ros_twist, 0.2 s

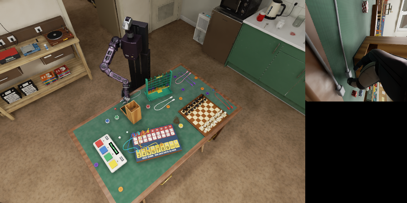R 541 103 23, 62 -31 -72, 45 90 0, 12, tips 13 22 105, 13 57 105, 5 37 62, -9 34 55, -18 33 50. Base. Camera 1436 723 1472, -55 -19 -81, -33 94 0

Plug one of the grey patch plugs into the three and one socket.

twist: {linear: {x: 0.003, y: 0.002, z: -0.043}, angular: {x: 0.00, y: 0.00, z: 0.02}}
gripper: {position: 0.012}
thumb: {thumb_x: 0.000, thumb_y: 0.000, thumb_z: 0.000}
index: {index_x: 0.000, index_y: 0.000, index_z: 0.000}
middle: {middle_x: 0.000, middle_y: 0.000, middle_z: 0.000}
ring: {ring_x: 0.000, ring_y: 0.000, ring_z: 0.000}
little: {little_x: 0.000, little_y: 0.000, little_z: 0.000}
cmd_vel: {linear: {x: 0.000, y: 0.000}, angular: {z: 0.00}}
